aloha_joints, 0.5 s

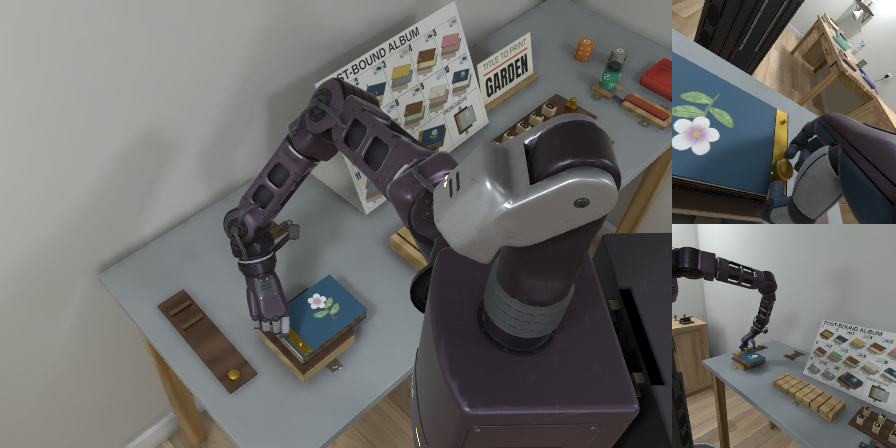R joints 67 68 -120 83 -43 50 52, 308 -329 859, 1 0 -100, -33 95 0, 16, tips 14 19 91, 14 59 92, 5 37 62, -9 34 55, -18 32 50. Torso joints 804. Base. Camera 214 313 1895, -1 -64 -77, -100 2 0
[1.166, 1.187, -2.103, 1.441, -0.756, 0.875, 0.906, 0.20, 0.014, 0.019, 0.091, 0.014, 0.059, 0.092, 0.005, 0.037, 0.062, -0.009, 0.034, 0.055, -0.018, 0.032, 0.050, 0.804, 0.000, 0.000, 0.000]

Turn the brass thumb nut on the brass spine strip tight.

[1.270, 0.966, -2.192, 1.446, -1.201, 1.206, 0.531, 0.16, 0.014, 0.023, 0.091, 0.014, 0.055, 0.092, 0.005, 0.037, 0.062, -0.009, 0.033, 0.055, -0.018, 0.032, 0.050, 0.803, 0.000, 0.000, 0.000]
